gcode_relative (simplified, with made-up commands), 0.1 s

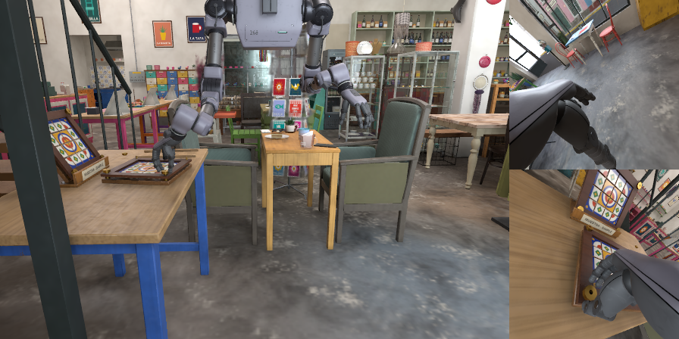R 406 -408 842, 0 1 -100, -52 -85 0, 34, tips 15 22 124, 23 71 125, 5 71 125, -11 40 62, -27 39 55. L 280 320 983, 0 0 -100, -86 -50 0, 96, tips 15 12 123, 26 -105 124, 5 -106 125, -16 -106 122, -40 -102 103. Base. Camera 1579 -94 1162, -96 2 -27, 2 100 -1

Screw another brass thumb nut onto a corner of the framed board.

T1 G91 G1 X0.8 Y0.3 Z-0.6 A-0.2 B0.2 C11.8 S33.6
T1 M100 (ring) 0.2 -0.4 1.0
T1 M100 (little) 0.0 -0.2 0.9
